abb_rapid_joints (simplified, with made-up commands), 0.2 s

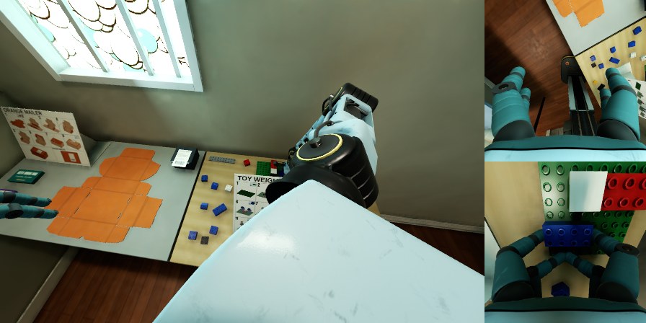R joints 47 83 -123 79 -64 11 -143, 186 -556 802, 6 -1 -100, 50 -86 4, 56, tips 18 -33 130, 19 40 131, -19 5 124, -19 -6 124. L joints 111 42 -93 100 -73 98 -31, 456 158 1265, 0 0 -100, 0 -100 0, 112, tips 19 66 131, 19 -66 131, -19 -66 131, -19 66 131. Torso joints 873. Base. Head -52 54. Camera 95 -51 1564, 36 -47 -81, -79 -62 0
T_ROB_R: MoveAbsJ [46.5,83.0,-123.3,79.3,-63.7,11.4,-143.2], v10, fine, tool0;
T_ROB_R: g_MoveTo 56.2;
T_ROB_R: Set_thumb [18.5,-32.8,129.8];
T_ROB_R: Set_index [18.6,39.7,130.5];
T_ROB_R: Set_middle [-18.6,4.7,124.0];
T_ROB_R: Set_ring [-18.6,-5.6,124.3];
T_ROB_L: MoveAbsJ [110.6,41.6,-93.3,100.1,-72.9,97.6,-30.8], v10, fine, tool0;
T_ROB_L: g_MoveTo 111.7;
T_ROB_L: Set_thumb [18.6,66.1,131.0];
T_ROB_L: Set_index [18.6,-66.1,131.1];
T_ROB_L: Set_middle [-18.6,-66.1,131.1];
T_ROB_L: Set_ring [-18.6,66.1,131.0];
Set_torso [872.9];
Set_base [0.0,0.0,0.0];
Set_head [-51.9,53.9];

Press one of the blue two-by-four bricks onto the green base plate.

T_ROB_R: MoveAbsJ [48.7,83.7,-124.1,80.4,-67.9,14.1,-139.3], v50, fine, tool0;
T_ROB_R: g_MoveTo 41.2;
T_ROB_R: Set_thumb [18.5,1.7,117.6];
T_ROB_R: Set_index [18.6,-16.2,105.9];
T_ROB_R: Set_middle [-18.6,-13.5,112.1];
T_ROB_R: Set_ring [-18.6,12.2,112.6];
T_ROB_L: MoveAbsJ [110.7,41.5,-93.2,99.9,-72.8,97.8,-30.8], v30, fine, tool0;
Set_torso [871.8];
Set_base [0.1,0.0,0.0];
Set_head [-51.8,53.9];
